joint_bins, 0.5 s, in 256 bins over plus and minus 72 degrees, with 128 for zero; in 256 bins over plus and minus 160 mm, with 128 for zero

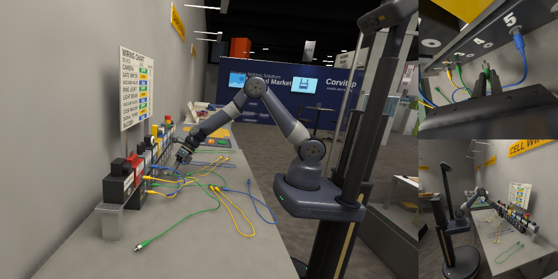R joints 9 54 77 53 34 -43, 675 0 59, 48 37 -79, -1 -90 -43, 12. Torso joints 530. Base. Camera 529 899 474, -2 -97 -26, -100 0 9

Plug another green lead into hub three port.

122 130 125 127 125 134 0 128 128 128 128
